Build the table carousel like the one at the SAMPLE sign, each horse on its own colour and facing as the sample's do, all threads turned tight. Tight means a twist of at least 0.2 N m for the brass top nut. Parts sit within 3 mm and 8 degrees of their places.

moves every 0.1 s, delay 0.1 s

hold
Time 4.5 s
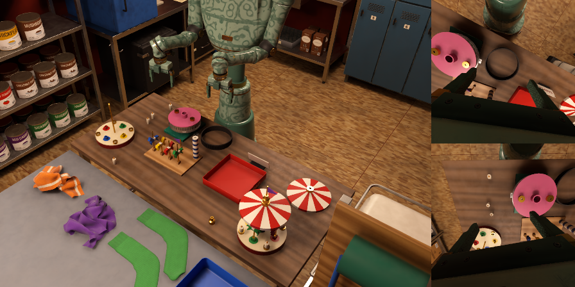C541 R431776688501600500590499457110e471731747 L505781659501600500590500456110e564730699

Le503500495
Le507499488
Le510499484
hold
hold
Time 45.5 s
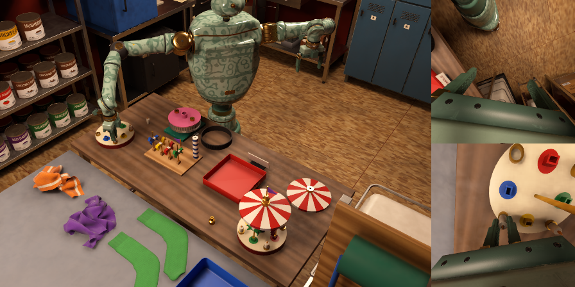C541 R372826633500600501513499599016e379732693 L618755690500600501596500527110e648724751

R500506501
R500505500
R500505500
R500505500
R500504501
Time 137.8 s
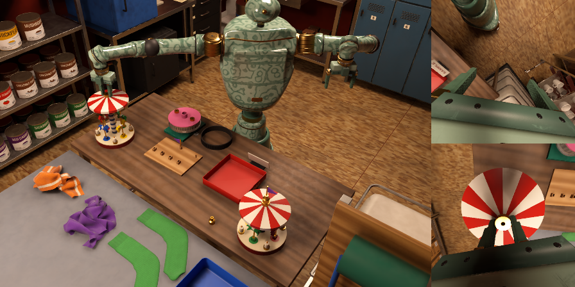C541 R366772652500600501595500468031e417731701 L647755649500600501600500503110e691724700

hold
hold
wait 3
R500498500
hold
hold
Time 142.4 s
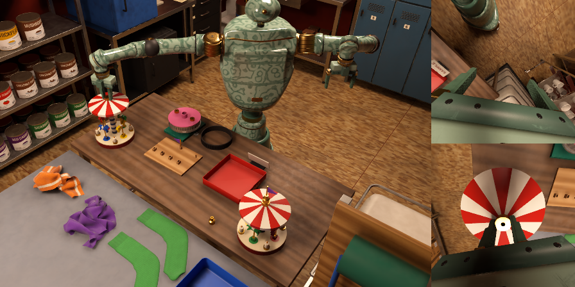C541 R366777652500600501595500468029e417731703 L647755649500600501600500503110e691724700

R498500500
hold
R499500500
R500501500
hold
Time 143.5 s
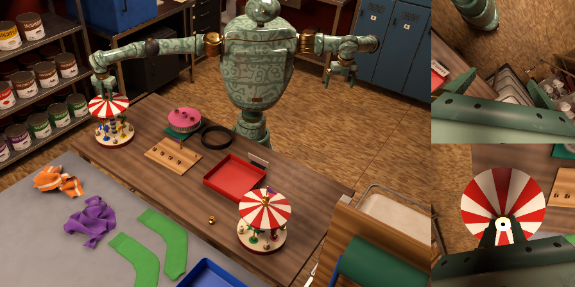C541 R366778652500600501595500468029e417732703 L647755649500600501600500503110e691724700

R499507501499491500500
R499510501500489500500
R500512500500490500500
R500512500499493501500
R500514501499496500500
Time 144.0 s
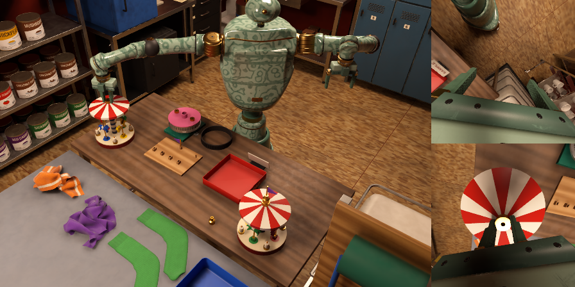C541 R366783652500600500598500483029e417732704 L647755649500600501600500503110e691724700

R500516501
R500513500
R500508500
hold
hold
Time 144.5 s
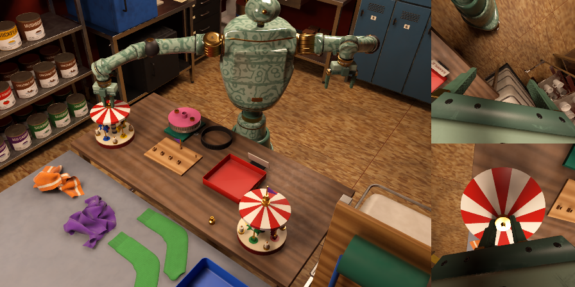C541 R366790652500600499599500486029e417733705 L647755649500600501600500503110e691724700

hold
hold
R500500500
hold
hold
R500500500500500500518
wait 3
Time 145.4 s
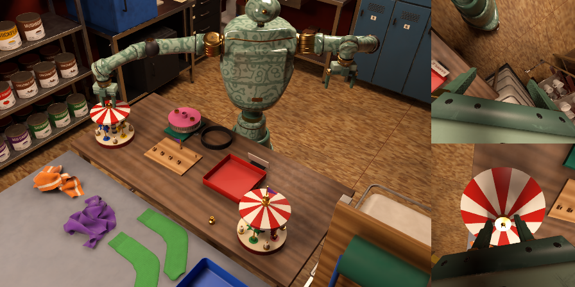C541 R366790652500600499599500486047e417733705 L647755649500600501600500503110e691724700

hold
R500496501
R500492501
R500483500
R500475500
R500472500
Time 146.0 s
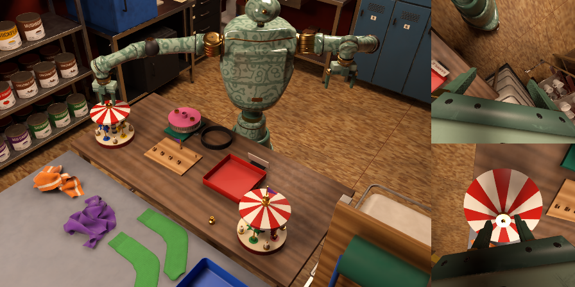C541 R366783652500600499599500486047e417732705 L647755649500600501600500503110e691724700

R500474500
R500481500
R500488500
R500494501
hold
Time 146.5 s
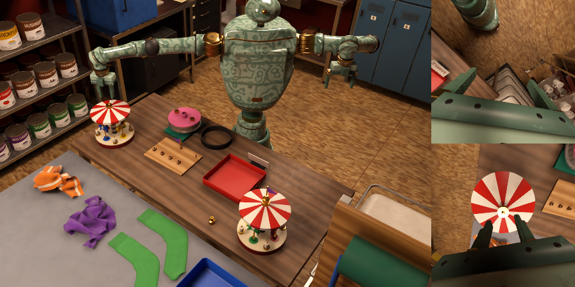C541 R366774652500600499599500486047e417731703 L647755649500600501600500503110e691724700

hold
R500500500
hold
B501501501
B504503502
B508505504
B511507505
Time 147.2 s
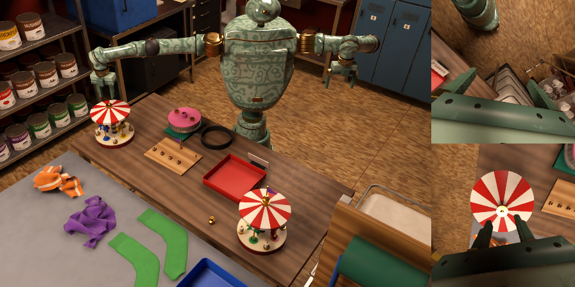C541 R367774651500600499599500486047e418731702 L647755649500600500600500503110e692724700

B514509507
B518512509
B521514511
B523515512
B525517513
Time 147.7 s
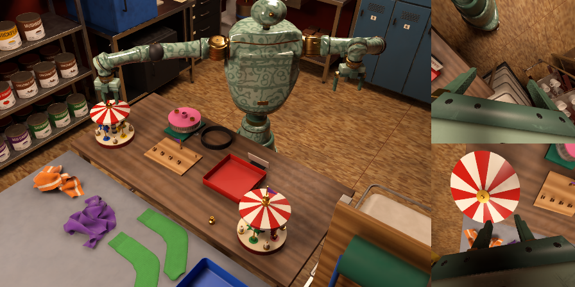C541 R377774634500600499600500490047e426731686 L658755642500600501600500507110e700724695

B528518514
B530520515
B531521516
B532522516
B534523517
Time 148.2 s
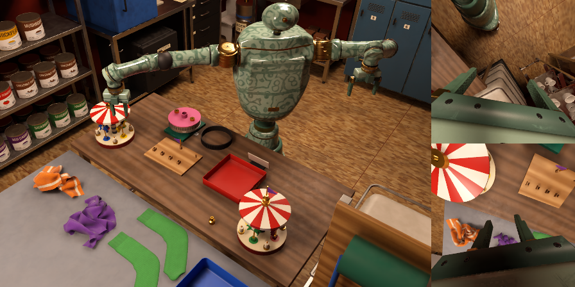C541 R392774611500600499600500495047e437731669 L672755633500600501599500512110e710724689

B534523517
B535523518
B535523518
B534523518
B532522517
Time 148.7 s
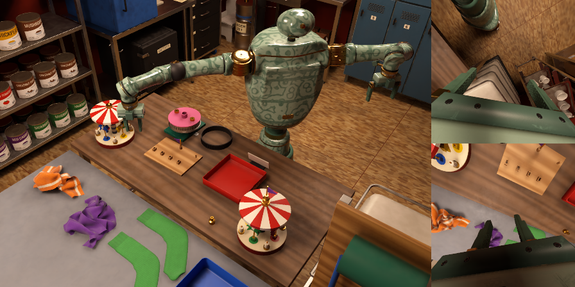C541 R415774581500600500600500502047e457731639 L692755622500600501598500519110e728724681

B531521516
B531520515
B529519514
B527518513
B524516512
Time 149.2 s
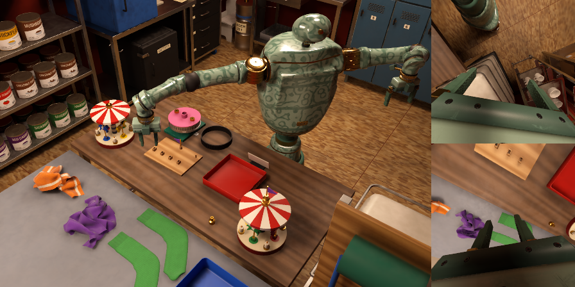C541 R432774560500600500600500507047e470731622 L708755616500600501597500524110e739724676

B521514511
B518512510
B515510508
B513508506
B510506505
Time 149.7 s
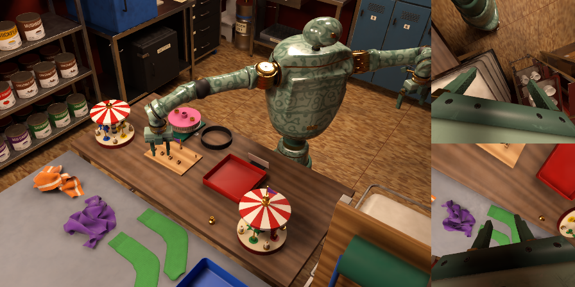C541 R446774545500600499599500511047e483731607 L719755611500600501596500527110e750724672

B506504503
hold
hold
hold
hold
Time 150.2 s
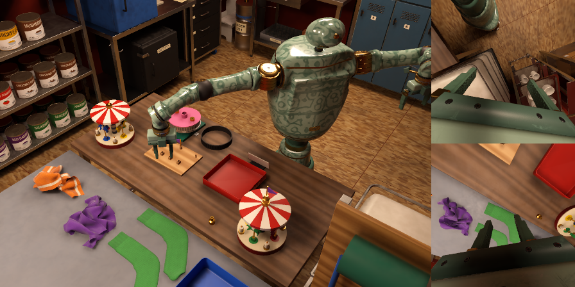C541 R448774544500600499599500511047e485731605 L721755611500600501596500528110e751724672

hold
hold
hold
R501500500
R505504497500499500500
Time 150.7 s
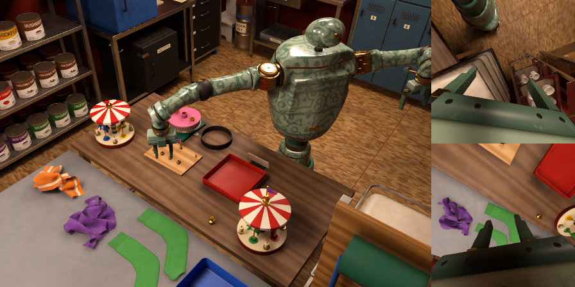C541 R448774544500600499599500511047e485731605 L721755611500600501596500528110e751724672

R510510493500497500500
R520519487500489500500
R529527481500480500500
R537534475500470500500
R540538473500463500500
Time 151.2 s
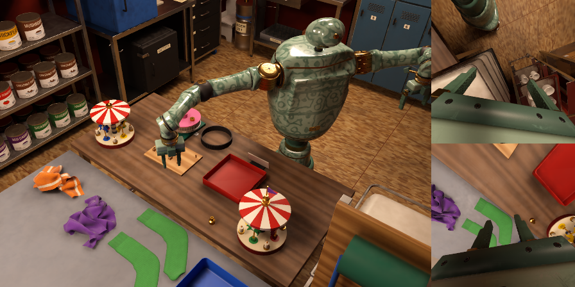C541 R460786536500600500592500538047e486733604 L721755611500600501596500528110e751724672

R542539472500460500500
R542540472500459500500
R542540472500459500500
R541540472500460500500
R539540473500461500500
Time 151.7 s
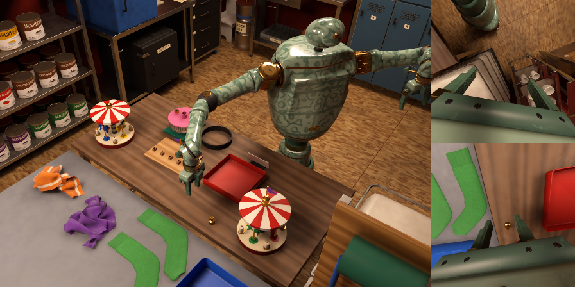C541 R480805523500600501549499587047e491740595 L721755611500600501596500528110e751724672

R537539475500462500500
R531535480500471500500
R523530485499481500500
R514522491499490501500
R507514495
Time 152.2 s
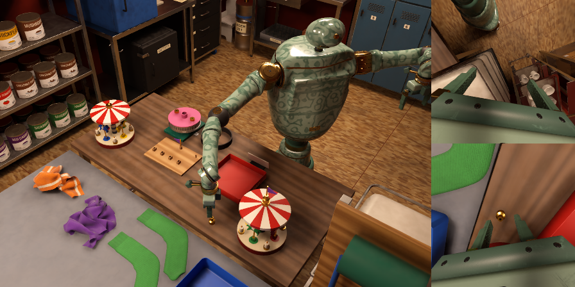C541 R496824513501600501499499600047e503751583 L721755611500600501596500528110e751724672

R502506498
hold
hold
hold
R500503499
R501508498
